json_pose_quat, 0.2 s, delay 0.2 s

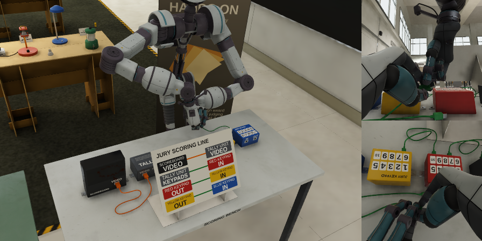R 549 -204 109, -36 38 -85, 81 -33 -49, 3, tips 22 41 153, 24 73 155, 9 55 81. L 539 -179 97, 78 -47 -42, -57 -26 -78, 8, tips 21 -42 153, 30 -72 155, 6 -70 154. Base. Camera 1856 -1100 1268, -70 42 -58, 48 88 6
{"right": {"position": [0.549, -0.204, 0.109], "rotation": [0.267, -0.813, -0.515, 0.051], "gripper": 0.003, "thumb": [0.022, 0.041, 0.153], "index": [0.024, 0.073, 0.155], "middle": [0.009, 0.055, 0.081]}, "left": {"position": [0.539, -0.179, 0.097], "rotation": [0.130, -0.598, 0.593, -0.524], "gripper": 0.008, "thumb": [0.021, -0.042, 0.153], "index": [0.030, -0.072, 0.155], "middle": [0.006, -0.070, 0.154]}, "base": [0.000, 0.000, 0.000]}

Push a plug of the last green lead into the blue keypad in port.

{"right": {"position": [0.558, -0.225, 0.130], "rotation": [0.232, -0.803, -0.547, 0.053], "gripper": 0.011, "thumb": [0.022, 0.036, 0.153], "index": [0.023, 0.080, 0.154], "middle": [0.009, 0.055, 0.083]}, "left": {"position": [0.539, -0.179, 0.096], "gripper": 0.000, "thumb": [0.024, -0.065, 0.144], "index": [0.029, -0.054, 0.148], "middle": [0.007, -0.063, 0.151]}}
